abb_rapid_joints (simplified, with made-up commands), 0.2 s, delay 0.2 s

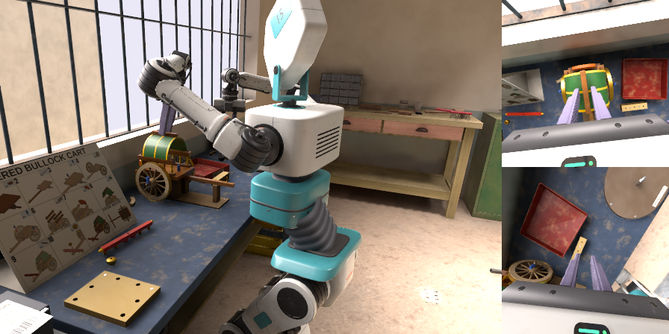R joints 110 43 -90 99 -73 101 -62, 450 -200 988, 0 0 -100, -87 -49 0, 26. L joints 123 16 -101 77 -73 92 73, 534 78 1051, 24 7 -97, 24 -97 -1, 28. Torso joints 275. Base. Camera -435 969 1334, 52 -80 -31, -83 -56 4
T_ROB_R: MoveAbsJ [110.4,43.0,-90.1,98.8,-73.0,100.9,-61.6], v10, fine, tool0;
T_ROB_R: g_MoveTo 26.1;
T_ROB_L: MoveAbsJ [123.0,16.1,-101.1,77.5,-73.2,92.0,72.8], v10, fine, tool0;
T_ROB_L: g_MoveTo 28.1;
Set_torso [274.7];
Set_base [0.0,0.0,0.0];

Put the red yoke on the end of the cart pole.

T_ROB_R: MoveAbsJ [110.4,42.8,-90.1,98.7,-73.0,101.0,-61.5], v10, fine, tool0;
T_ROB_L: MoveAbsJ [124.8,20.1,-98.9,78.9,-71.9,95.0,64.8], v150, fine, tool0;
